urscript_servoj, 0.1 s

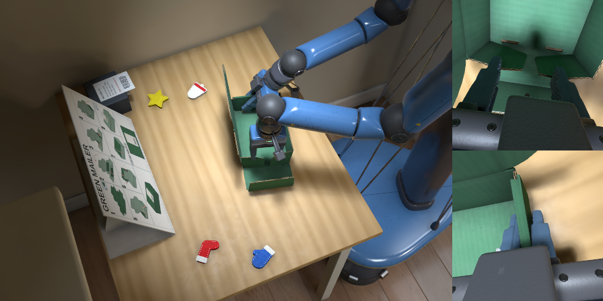R joints -18 -2 84 -14 -47 24, 526 -110 30, 60 1 -80, 2 -100 0, 14. L joints -15 12 84 0 -95 -75, 498 104 81, 3 0 -100, -100 0 -3, 63. Torso joints 767. Base. Camera 655 898 1468, -3 -51 -86, -99 11 -3
servoj([-0.3185, -0.0391, 1.4692, -0.2457, -0.8241, 0.4144]) # right
rq_move(217) # right
servoj([-0.2621, 0.2097, 1.4693, -0.0057, -1.6590, -1.3073]) # left
rq_move(84) # left
set_torso([0.767])
set_base([0.000, 0.000, 0.0000])

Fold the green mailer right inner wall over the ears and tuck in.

servoj([-0.3174, -0.0261, 1.3918, -0.2628, -0.7647, 0.4384]) # right
rq_move(225) # right
servoj([-0.2557, 0.2256, 1.4082, 0.0033, -1.6415, -1.3149]) # left
rq_move(78) # left
set_torso([0.765])
set_base([0.000, 0.000, 0.0003])
